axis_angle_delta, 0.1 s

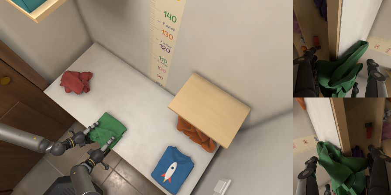R 610 -19 -2, 85 5 -52, -52 12 -85, 126, tips 0 -75 145, 23 74 147, 0 73 146, -23 73 146. L 614 102 1, 83 -22 -52, 54 4 84, 126, tips 0 76 145, 23 -73 147, 0 -73 147, -23 -73 147. Base. Camera 636 -278 1176, 28 21 -94, 62 -78 1

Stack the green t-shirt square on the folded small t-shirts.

right position: -0.1 0.0 0.2; thumb: 0.0 0.4 0.1; index: 0.0 -0.3 0.1; middle: 0.0 -0.2 0.0; ring: 0.0 -0.3 0.0
left position: -0.2 0.0 0.2; thumb: 0.0 -0.3 0.1; index: 0.0 0.2 0.0; middle: 0.0 0.2 0.0; ring: 0.0 0.1 0.0
